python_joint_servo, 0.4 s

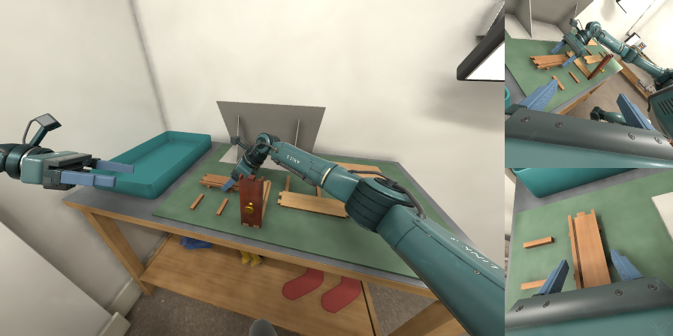R joints 80 1 -75 47 -83 61 -39, 613 112 39, 13 63 -76, 98 -21 -1, 78. L joints 13 67 14 102 -49 81 -32, 415 317 195, 27 -90 -35, -86 -39 33, 110. Torso joints 259. Base. Camera 119 5 408, 84 4 -53, 5 -100 0
right.servo_j([1.396, 0.012, -1.311, 0.813, -1.448, 1.065, -0.687])
right.gripper.move(0.078)
left.servo_j([0.223, 1.163, 0.245, 1.786, -0.859, 1.422, -0.566])
left.gripper.move(0.110)
torso.move(0.259)
base.move(0.000, 0.000, 0.000)

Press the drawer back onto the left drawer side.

right.servo_j([1.391, -0.004, -1.312, 0.788, -1.449, 1.058, -0.700])
